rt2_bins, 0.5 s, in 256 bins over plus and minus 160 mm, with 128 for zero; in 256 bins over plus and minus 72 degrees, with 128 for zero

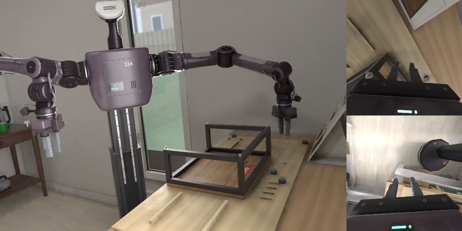R 411 -311 275, 0 0 -100, -85 52 0, 34. L 389 667 163, 0 0 -100, 100 5 0, 28. Base. Camera 1460 -205 564, -93 30 -21, 33 94 -9

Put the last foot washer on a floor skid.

0 128 128 128 128 128 128 177 128 131 71 128 128 128 189 128 128 128
